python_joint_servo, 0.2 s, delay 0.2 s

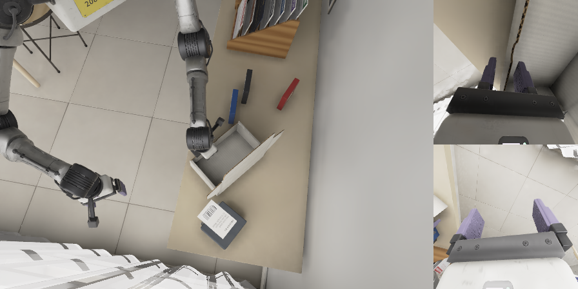R joints 3 44 -13 107 44 -89 -136, 420 -379 931, 13 5 -99, -37 -92 -10, 94. L joints 29 -9 -41 59 5 -93 129, 489 -17 831, 0 17 -99, 100 -2 0, 36. Torso joints 503. Camera 759 -246 1891, -23 24 -94, 67 74 3
right.servo_j([0.055, 0.760, -0.229, 1.873, 0.760, -1.547, -2.382])
right.gripper.move(0.094)
left.servo_j([0.499, -0.157, -0.719, 1.036, 0.080, -1.625, 2.247])
left.gripper.move(0.036)
torso.move(0.503)

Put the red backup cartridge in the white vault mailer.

right.servo_j([0.053, 0.762, -0.273, 1.899, 0.653, -1.502, -2.387])
right.gripper.move(0.054)
left.servo_j([0.501, -0.151, -0.712, 1.138, 0.081, -1.722, 2.236])
left.gripper.move(0.052)
